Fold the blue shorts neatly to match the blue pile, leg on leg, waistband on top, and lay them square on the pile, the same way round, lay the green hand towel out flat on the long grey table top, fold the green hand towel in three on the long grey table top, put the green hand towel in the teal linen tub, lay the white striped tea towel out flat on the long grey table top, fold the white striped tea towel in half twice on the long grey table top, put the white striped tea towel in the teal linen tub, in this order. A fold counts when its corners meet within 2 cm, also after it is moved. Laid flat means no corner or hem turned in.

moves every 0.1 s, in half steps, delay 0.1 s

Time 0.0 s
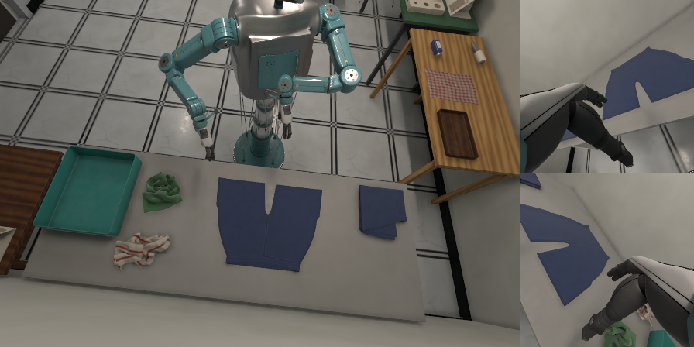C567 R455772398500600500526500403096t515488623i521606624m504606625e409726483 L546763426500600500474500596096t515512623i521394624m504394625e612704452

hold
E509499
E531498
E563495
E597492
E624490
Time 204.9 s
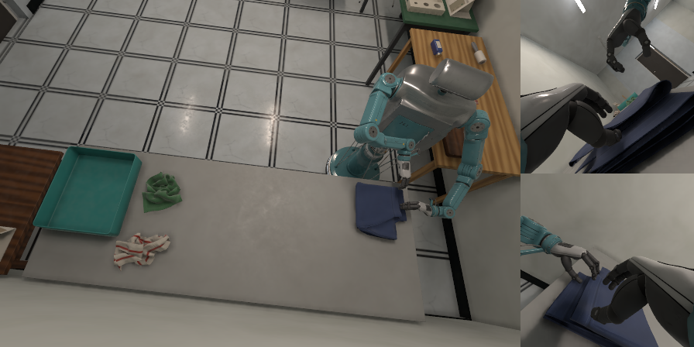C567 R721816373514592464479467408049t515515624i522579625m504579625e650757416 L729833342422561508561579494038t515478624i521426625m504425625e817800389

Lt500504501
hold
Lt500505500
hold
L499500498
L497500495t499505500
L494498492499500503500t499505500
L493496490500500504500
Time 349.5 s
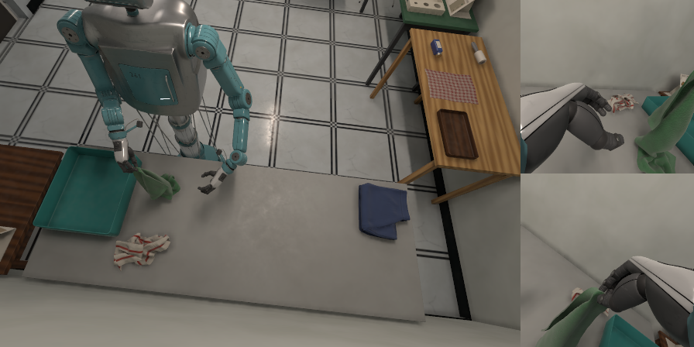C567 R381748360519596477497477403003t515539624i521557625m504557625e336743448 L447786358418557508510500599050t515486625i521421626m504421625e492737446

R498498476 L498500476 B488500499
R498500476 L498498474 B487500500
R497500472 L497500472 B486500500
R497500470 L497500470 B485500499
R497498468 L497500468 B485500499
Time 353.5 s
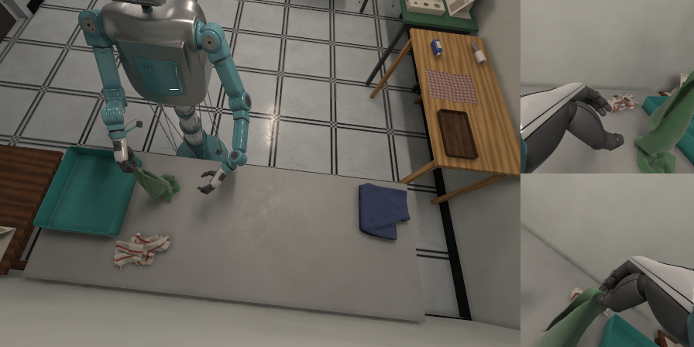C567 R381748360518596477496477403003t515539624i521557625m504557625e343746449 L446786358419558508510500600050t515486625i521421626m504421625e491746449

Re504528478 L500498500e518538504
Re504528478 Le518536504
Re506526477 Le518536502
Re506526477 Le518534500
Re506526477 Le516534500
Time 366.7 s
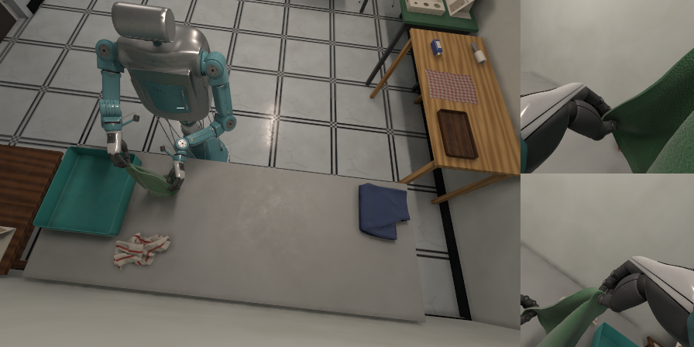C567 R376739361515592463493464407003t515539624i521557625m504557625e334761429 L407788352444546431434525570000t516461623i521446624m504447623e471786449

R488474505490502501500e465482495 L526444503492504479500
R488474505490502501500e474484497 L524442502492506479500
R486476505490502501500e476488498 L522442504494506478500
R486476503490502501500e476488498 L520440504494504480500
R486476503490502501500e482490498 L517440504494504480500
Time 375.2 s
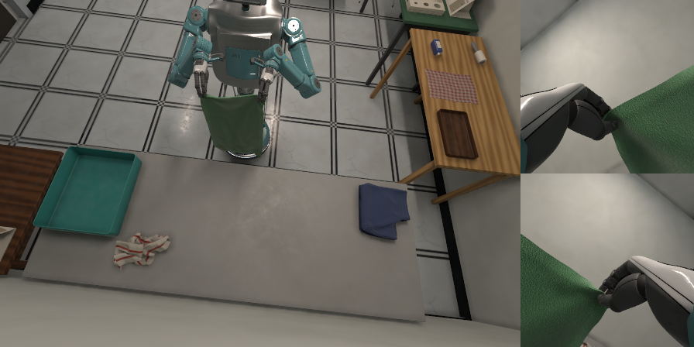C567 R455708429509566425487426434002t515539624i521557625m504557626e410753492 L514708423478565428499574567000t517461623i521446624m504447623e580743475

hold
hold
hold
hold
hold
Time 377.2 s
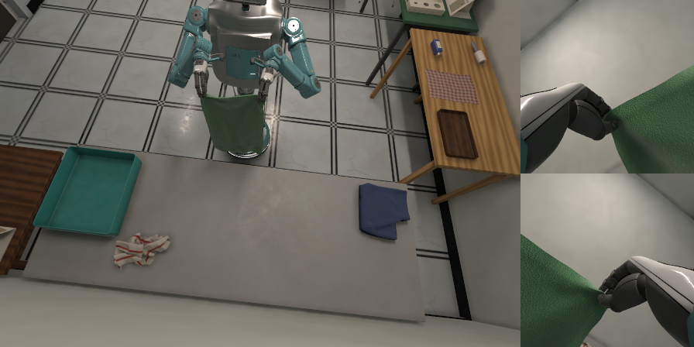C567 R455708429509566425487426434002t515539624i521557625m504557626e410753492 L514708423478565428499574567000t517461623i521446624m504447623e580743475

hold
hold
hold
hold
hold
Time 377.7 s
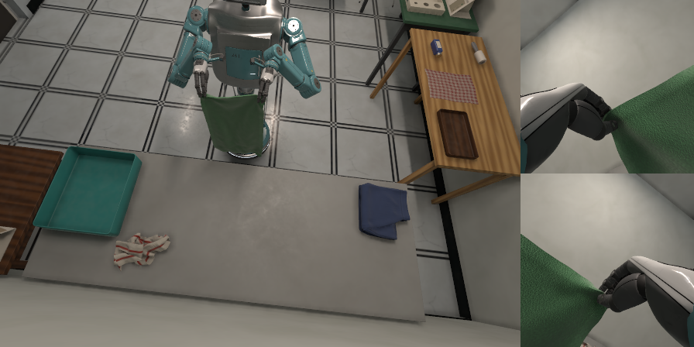C567 R455708429509566425487426434002t515539624i521557625m504557626e410753492 L514708423478565428499574567000t517461623i521446624m504447623e580743475

R498514500502500500500 L500514500502500500500
R498528500504500500500 L500532500504500500500
R496544498506500499500 L498548498506500497500
R496554498508500501500 L498560498508502497500
R494566497510500501500 L498570496512502497500
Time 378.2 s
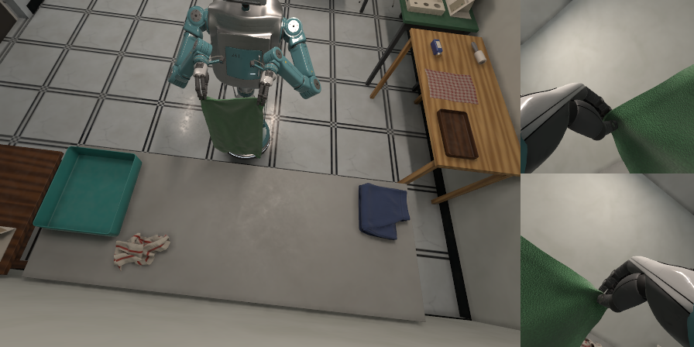C567 R454714429509567427487428432002t515539624i521557625m504557626e409756494 L514714423478567429499572569000t517461623i521446624m504447623e581747477

R494572497512500501500 L499576494514500497500
R493576495514500501500 L499580494514500497500e514528523
R495576492516500501500 L497580494516502499500e514524523
R497576492518500500500 L497580492516502499500e510524521
R499576492518500500500 L499580490518502496500
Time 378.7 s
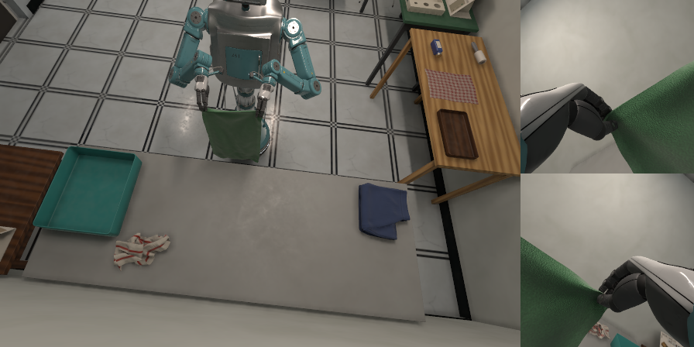C567 R453731428508575434487435425002t515539624i521556625m504556626e406764502 L513732422479575437502565576000t517461623i521446624m504448623e584755482

R499576486518498498500e492516521 L499578486520500496500
R498576480520498498500 L498576482520500496500
R495574472520500500500 L498576478520502496500
R497574468522498500500 L498574474522502498500
R497572464522498500500 L497572470522502498500
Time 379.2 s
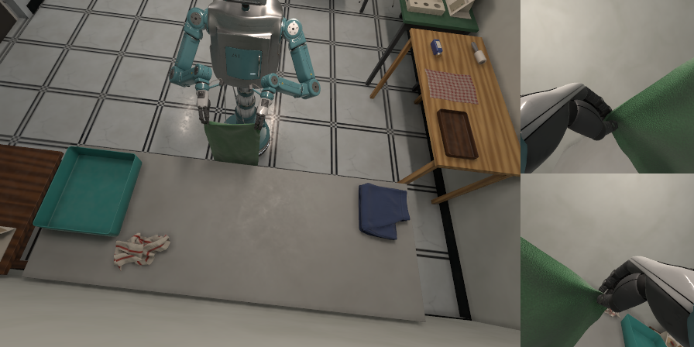C567 R452751425509585448487449415002t515539624i521556625m504556625e406769507 L513754419481585451504551586000t517461623i521446624m504448623e584760486

R496570460524498500500t501507498 L497570466524502496500
R496568458524500500500t501509497i499494498 L497568464524502496500e485494487
R496568458524500500500t501511496m500497498 L497566462524502496500
R496568454524498500500t501512496i499492497m500496498 L496564458524500496500
R496564452524498500500t502514495 L496562454524500494500t500488496
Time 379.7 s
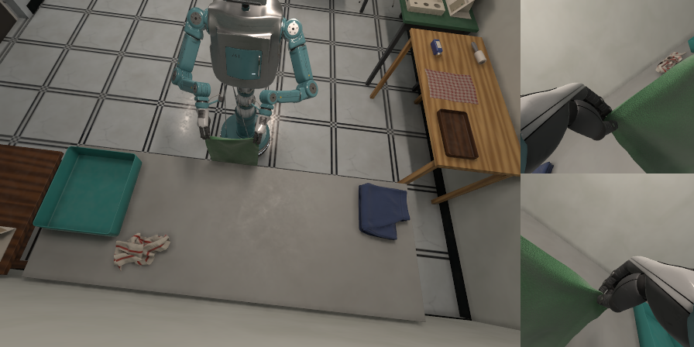C567 R451773414510595470488471405002t515539624i521555625m504556625e409768504 L512775410484595472508529595000t517461623i521446624m504448623e580760485

R496558452522500500500t502515494i500491496m500495498 L496556452522502494500
R496550456520500500500 L496548456520502496500
R497540464516498501500 L497536464516500497500
R497528472512498501500i499491497 L497526472512500497500i499509497
R499514484506500501500 L499514486
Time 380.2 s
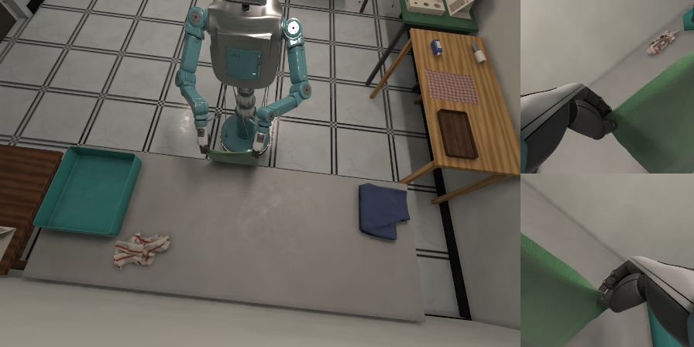C567 R450788403510599489490490401001t515539624i522555625m504555625e416762496 L511789400488599491509510599000t517461623i521446624m504448623e570757479

Rt501513496i499493498m501497499 L500506496502500500500
Rt501508498i499496499m500498500
R500500502t501507498i499497499m500499500
Rm500498499
Rt501508498i500496499
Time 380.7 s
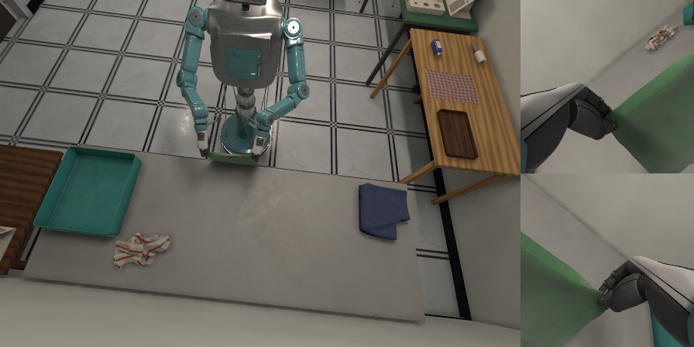C567 R450789401510599492490493401002t515538624i521555625m504555625e418761494 L511791398489599494509507599000t517461623i521446625m504448623e568756478

R500500500
R500508500e500506500 L500508500e496510500
R500522500e506524499 L500520500e492532503
R500536500e510544499 L500536500e488552503
R500546498i499495498m500497499e510554499 L500548500e488562505
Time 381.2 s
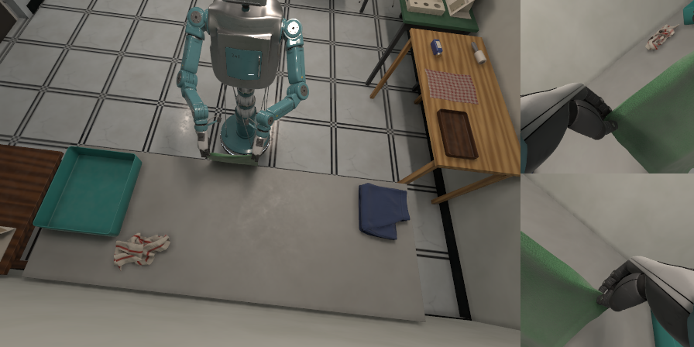C567 R450792401510599492490493401002t515538625i521555626m504555625e418763494 L511793398489599494509507599000t517461623i521446625m504448623e567759478

R500552498e510556499 L500554498e488562505
R500550500502500500500e508554499 L500548500e490558503
R500544500e506552497 L500542500e494554501
R500540500e504552498 L500542500e496554498
R500540500e502552498 L500542500e494554499
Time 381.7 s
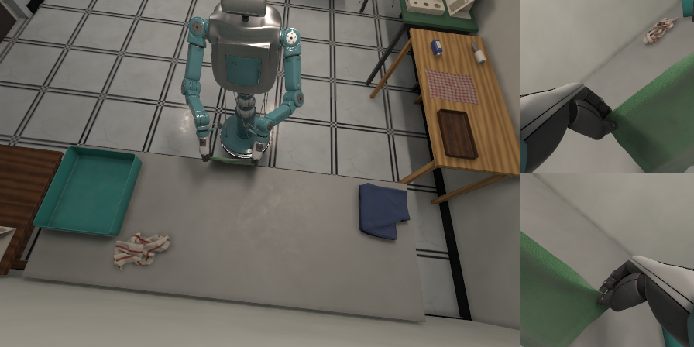C567 R450805401510599493490494401002t515538625i521555625m504555625e421777494 L511806398489599494509507599000t517461623i521446625m504448623e565775479

R500540500e502552498 L500542500e494554499
R500544500e504552498 L500542500e494554499
R500542500e504552498 L500542500e494554499
R500540500e504552498 L500540500502500500500e494552499
R500540500e504552498 L500538500e494552497
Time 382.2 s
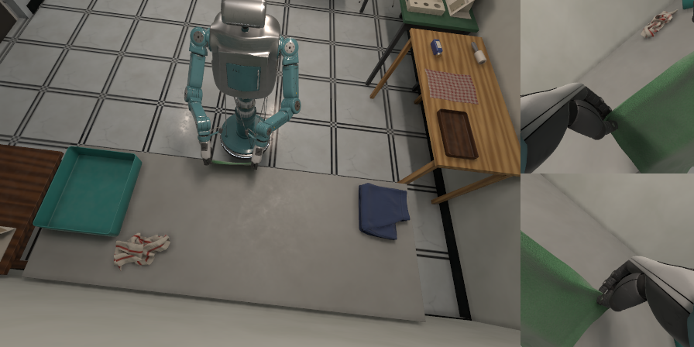C567 R450816401510599493490494401002t515538625i521555625m504555625e422791494 L510817398489599494509507599000t517461623i521446625m504448623e563790479

R500540500e504554498 L500538500e494556499
R500532500e506554495 L500534500e492556499
R500518500498500500500e505544493 L500520500498500500500e490548499
Re506524497 Le492526501
L500498502
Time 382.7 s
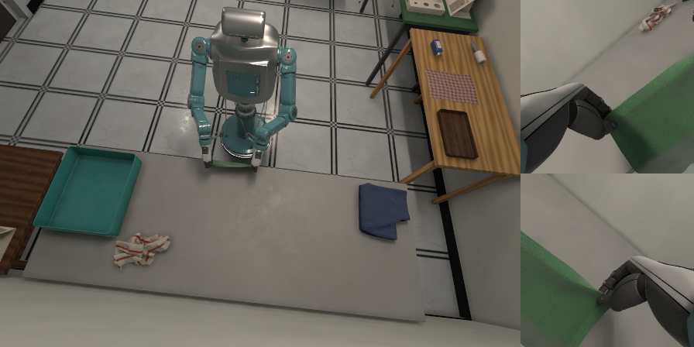C567 R450825401510599492490493401002t515538625i521555625m504555625e423805493 L511826398489599495509507599000t517461623i521446625m504448623e561804479

hold
R500502500 Lm500501500
hold
hold
Lt500487495
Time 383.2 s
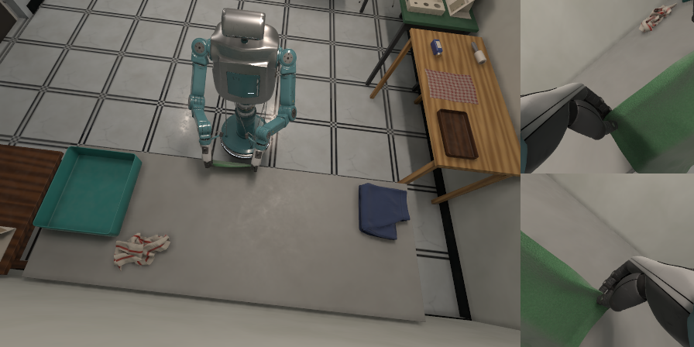C567 R450824401510599492490493401002t515538625i521555625m504555625e423805493 L511826398489599494509507599000t517461623i521446625m504448623e561804479

hold
hold
hold
hold
hold
B503500500
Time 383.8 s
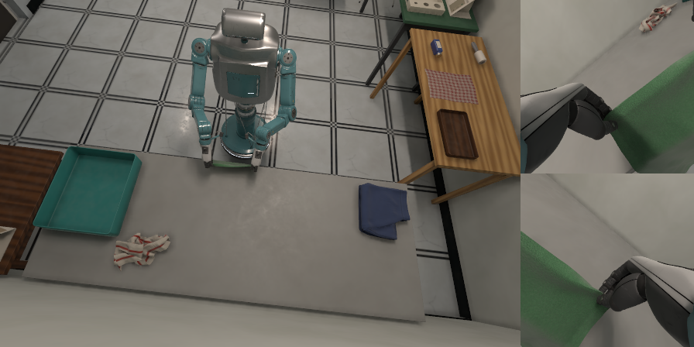C567 R450824401510599492490493401002t515538625i521555625m504555625e423805493 L511826398489599494509507599000t517461623i521446625m504448623e561804479

B511500500
B521500500
B531499500
B540499500
B547500500
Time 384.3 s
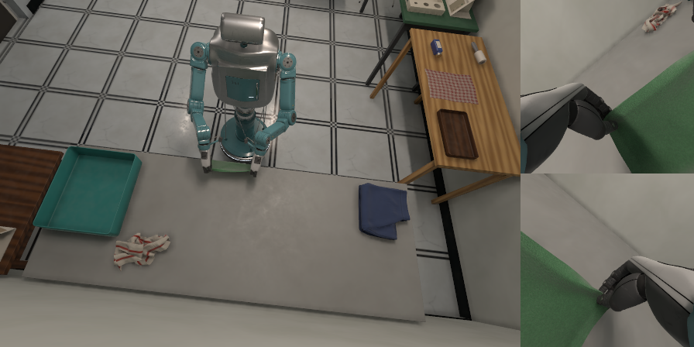C567 R449824393510599492490493401002t515538625i521555625m504555625e422805485 L510826390489599494509507599000t517461623i521446625m504448623e560804471

B554500499
B559499499
B564499500
B567500500
B568500500
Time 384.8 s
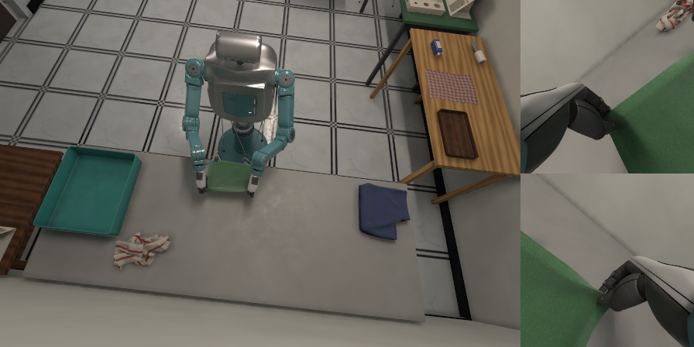C567 R445824360510599492490493401002t515538625i521555625m504555625e419805455 L506826356489599494509507599000t517461623i521446625m504448623e557804441

B568499500
B567499500
B564500499
B559500499
B554499500
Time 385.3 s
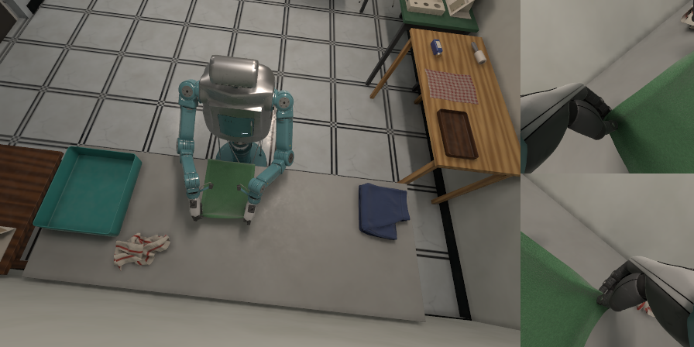C567 R441825324510599492490493401002t515538625i521555625m504555625e415805418 L502826320489599494510507599000t517461623i521446625m504448623e553804404

B547499500
B539500500
B531500500
B522500500
B512500500
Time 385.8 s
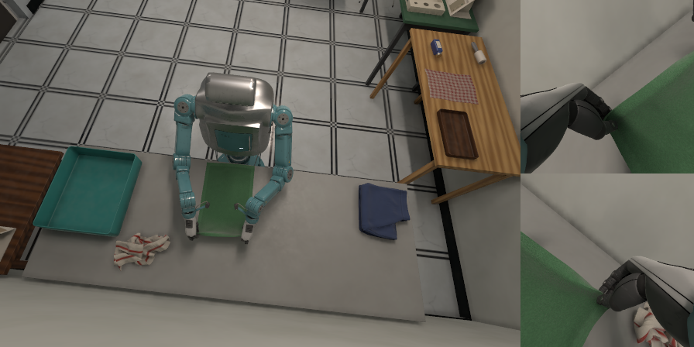C567 R439824301510599492490493401002t515538625i521555625m504555625e412805394 L499826298489599494510507599000t517461623i521446625m504448623e550804380

hold
hold
hold
hold
hold
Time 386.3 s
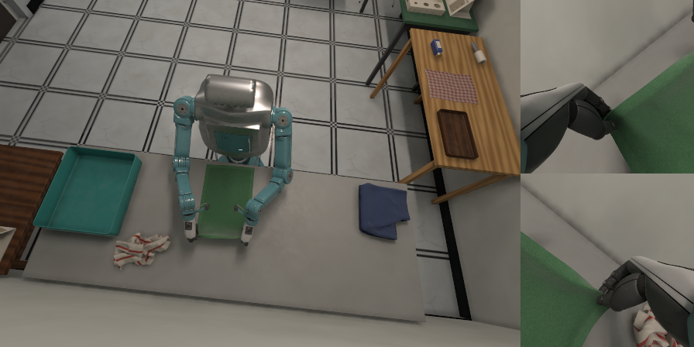C567 R439824300510599492490493401002t515538625i521555625m504555625e412805391 L499826297489599494510507599000t517461623i521446625m504448623e550804378

hold
hold
R500506496 L500504496
R499512490502498500500e491490493 L499510492502500500500e505492491
R499516486504498500500e483482488 L499516490504498500500e505486487
R498520482504498500500e480478484 L499520488506498499500e503486488
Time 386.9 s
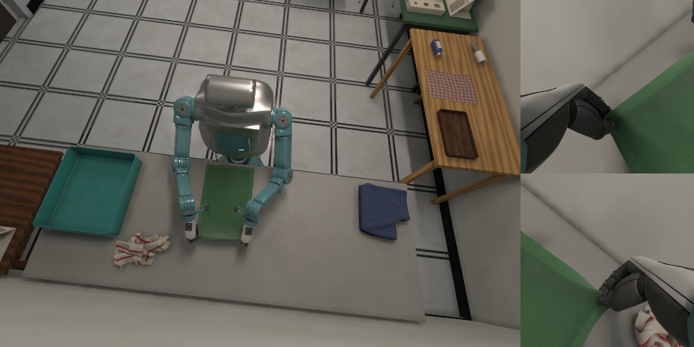C567 R439826299510599493490494401002t515538625i521555625m504555625e412805391 L499827296489599495510506599000t516461623i521446625m504448623e550804377

R498526480506498499500e486478483 L498524484506498499500
R498530480506498499500e498482484 L498528484506498499500
R496532480506498499500 L498528484506500499500
R498532482506500499500 L500528484506500499500
R498532482506500499500 L499530486506500499500
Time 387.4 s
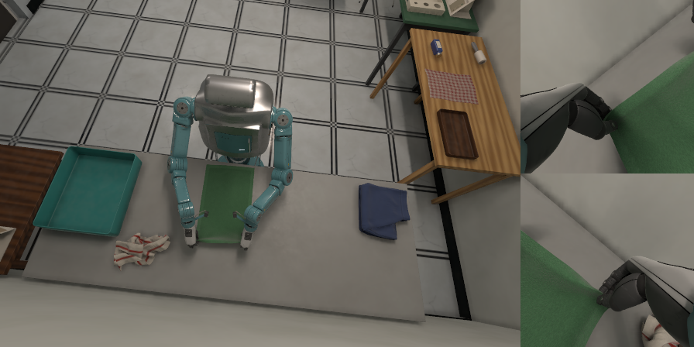C567 R438832295510599497492498400002t515538625i521555625m504555625e410799387 L499833293490599500508501600000t516461623i521446625m504448623e548801374

R500532482506500499500 L499532486508500497500
R499530486506500501500 L501530488508500497500
R499528488506500501500 L499526490506500497500
R499522490504500502500 L499520492
R499516494504500502500 L499516494502500500500
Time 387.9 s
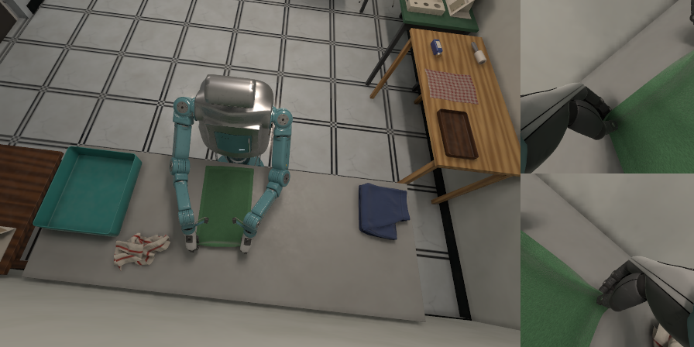C567 R438840291510599503492504400002t515538625i521555625m504555625e414795383 L499840289491599506508495600000t516461623i521446625m504448623e544798372

R500508498
hold
L500500500
hold
hold
R500502498t501506498i500497499m500499499 L500500498t500491497i500506498m500499501
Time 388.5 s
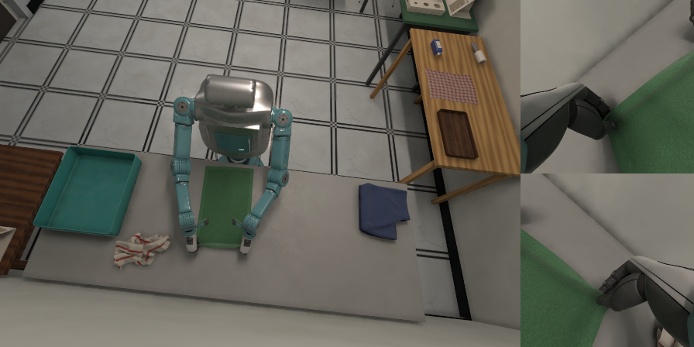C567 R438843290509599506492507401002t515538625i521555625m504555625e416794381 L499843288491599507508493599000t516461623i521446625m504448623e543798371

R500502498498500500500t500501499i501500500m500501500 Lt499499500i500499500m500495502
R500500498t500496499i500505500m500505500 L500500496t499505501i500494501m500492502
R498500498498500500500t500498500i500503500m500503500 L500500498498500498500
R500498498498500500500t500492500i500508500m500507500 L500498498t499509501i500492501m500493501
R500500500498500500500t500497500i500503500m500503500 L502500498498500500500t499503500i500497500m500498500
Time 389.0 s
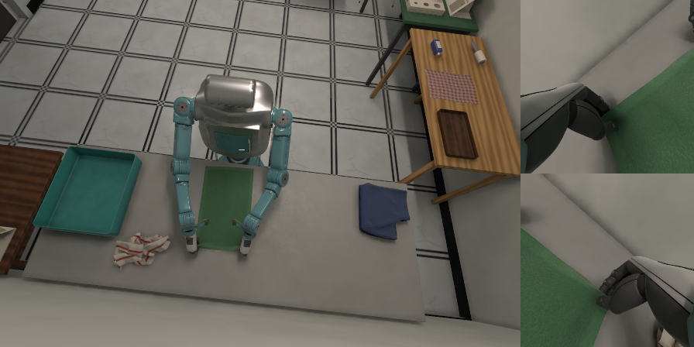C567 R437843289509599505492505400008t515536624i521558625m504558625e416794381 L499843288492599507508494599008t516464624i521441625m504441625e542797371

R500500500498500500500t500493500i500507500m500507500 L502500496t500506500i500494500m500494500
R500500498498500500500t500498500i500502500m500502500 L500500498498500500500t500501500i500499500m500498500
Rt500493500i500507500m500507500 L498498498t500506500i500494500m500493500
R500500498498500500500t500498500i500502500m500502500 L500500498498500500500t500502500i500499500m500498500
Rt500493500i500507500m500507500 L500500496498500500500t500507500i500493500m500494500
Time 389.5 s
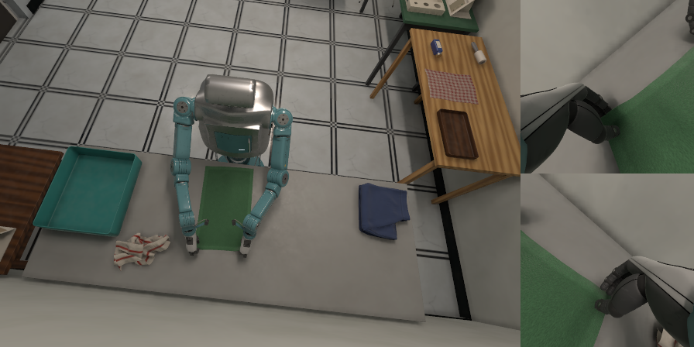C567 R437843289509600503492504400022t515529624i521565625m504565625e416795382 L499843287492600505508495600021t515471624i521435626m504435625e542797371

R500500498498500500500t500498500i500502500m500502500 L500500498498500500500t500502500i500499500m500499500
Rt500493500i500506500m500507500 L500500498498500500500t500507500i500494500m500494500
R500500498498500500500t501498500i500502500m500502500 L502500498498500500500t500502500i500499500m500499500
R500500498498500500500t501493500i500507500m500506500 L500500496498500500500t500507500i500493500m500494500
R500500498498500500500t500498500i500502500m500501500 L500500496498500500500t500501500i500499500m500499500
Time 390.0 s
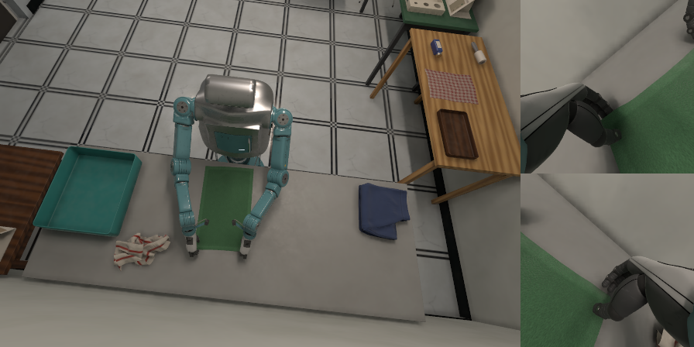C567 R437843288509600501492502400036t515522624i521573625m504573625e415795382 L499843286492600504508497600034t515478624i521429626m504429625e542798371

R500500498498500500500t500493500i500506500m500506500 L500500498498500500500t500506500i500494500m500493500
R500500500498500500500t500498500i500501500m500502500 L500500498498500500500t500501500i500499500m500498500
R500500500498500500500t500493500i500506500m500507500 L500500498498500500500t500507500i500494500m500494500
R500500498498500500500t500493500i500507500m500507500 L500500498t501509500i500492500m500492500
Ri500506500
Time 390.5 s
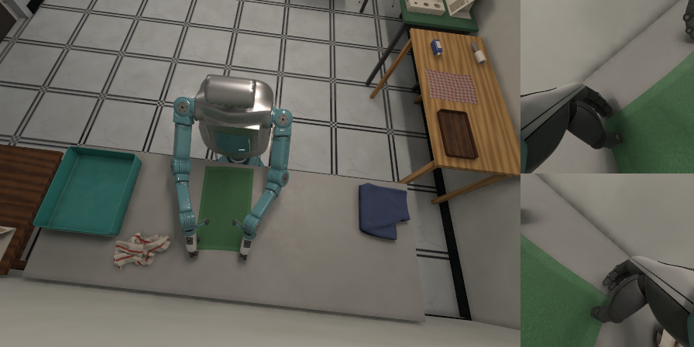C567 R437843288509600500492500400048t515516624i521578625m504579625e415796383 L499843285492600502508499600045t515483624i521423626m504423625e542798371

hold
hold
hold
R500484502498500498500 L500486502496500502500
R500468504496500498500 L500470504494500503500
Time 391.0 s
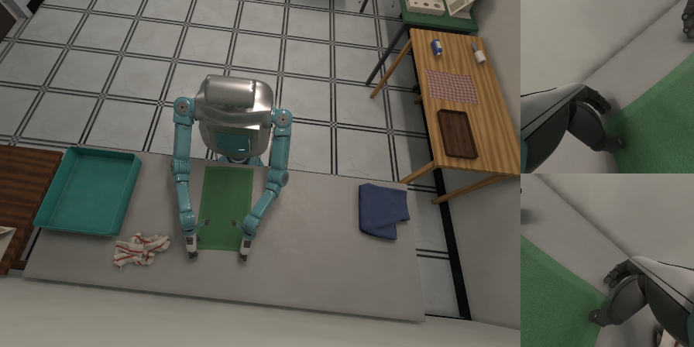C567 R437843288509600499492500400060t515510624i521584625m504585625e415796383 L498843285491600501508499600060t515491624i521416626m504416625e542798371

R499454508492500499500 L501454510492500503500
R499444514490500499500t500499500i500501500 L501442514488500505500i500499500
R499438528484502498500e460522526 L505438528482500506500
R502438544480502498500t500498500i500502500m500502500e451530539 L504438540478498506500t500502500i500498500m500498500
R503444558478502498500 L501444552478500504500
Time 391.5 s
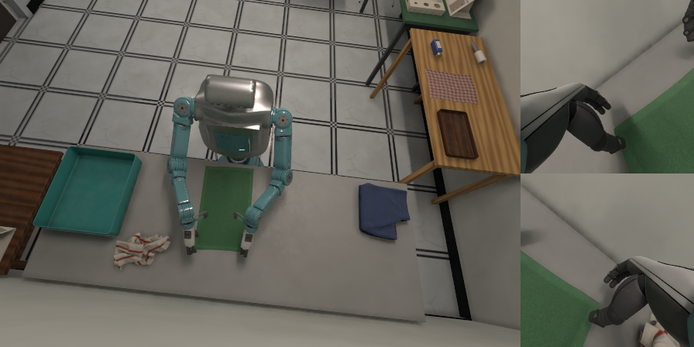C567 R437829292510599488491489401061t515509624i521585625m504585625e409799387 L499829289487599489508512599061t515491624i521415626m504416625e549801374

R502452566478502498500t500498500i500502500m500502500 L501452558476500504500t500502500i500498500m500497500
R503462572476502500500t500498500 L502462564476500504500
R503470576476502500500t500497500i500502500m500502500 L500470566476500504500t500502500i500497500m500498500e536530545
R501478572478502500500i500502500 L500480562480500504500t500502500
R500486564482502500500t500498500i500502500m500502500 L501486556482500502500t500503500m500498500
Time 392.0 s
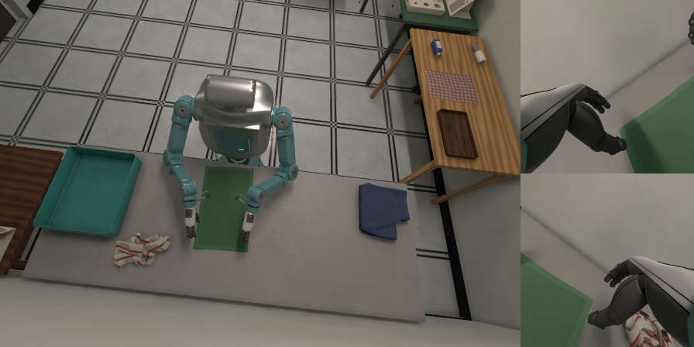C567 R438818309510594467489468406067t515506624i521587625m504587625e399810402 L499818305483593468506533594066t515494624i521412626m504412625e559810386

R503492554484502500500 L500492546484500502500
R502496540488502501500 L499494534488500501500
R500498522 L500498518
L501500506
R500500500500500500500
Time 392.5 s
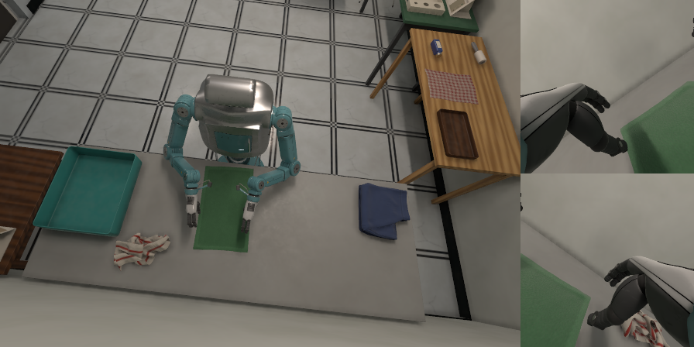C567 R438816320509590457488458410069t515505624i521589625m504589625e396816414 L499816313482589459506543590070t515496624i521411626m504411625e563815395

hold
B499500500
B493499500
B482499500
B469498500
